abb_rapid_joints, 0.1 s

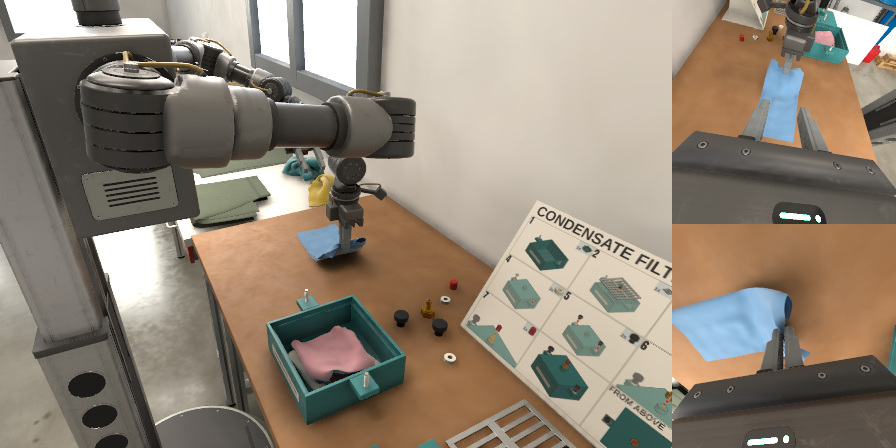R joints 81 -3 -106 81 -71 -6 -3, 478 16 894, 0 3 -100, -6 -100 -3, 5. L joints 79 61 -102 100 -30 36 48, 487 240 1015, -2 -85 -53, -100 1 1, 40. Torso joints 832. Base. Camera 81 -813 1454, 36 80 -48, 91 -41 0
T_ROB_R: MoveAbsJ [80.9,-2.9,-106.1,80.8,-71.5,-6.2,-2.8], vmax, fine, tool0;
T_ROB_R: g_MoveTo 4.8;
T_ROB_L: MoveAbsJ [79.0,60.7,-102.2,100.2,-30.1,35.6,48.1], vmax, fine, tool0;
T_ROB_L: g_MoveTo 40.0;
Set_torso [832.2];
Set_base [0.0,0.0,0.0];

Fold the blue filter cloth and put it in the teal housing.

T_ROB_R: MoveAbsJ [80.9,-2.8,-106.1,81.1,-71.6,-6.3,-2.7], vmax, fine, tool0;
T_ROB_R: g_MoveTo 2.4;
